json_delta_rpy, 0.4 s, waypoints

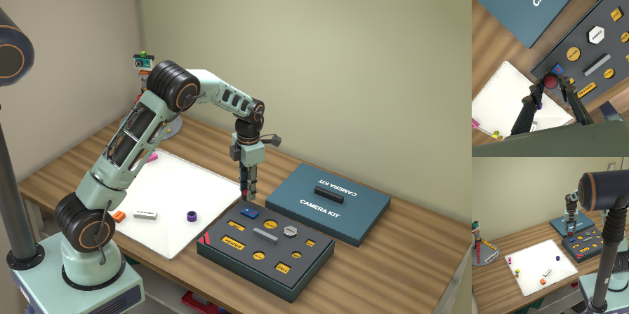R 564 61 142, 0 0 -100, -25 -97 0, 36. Base. Camera -359 -1008 1307, 51 62 -59, 77 -64 -1

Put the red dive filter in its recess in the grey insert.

{"arm": {"position": {"x": 13.5, "y": -78.4, "z": -15.9}, "rotation": {"roll": -0.5, "pitch": 0.0, "yaw": -0.5}, "grip": 0.20}, "base": {"forward": -0.2, "left": -0.1, "turn_left": 0.0}}
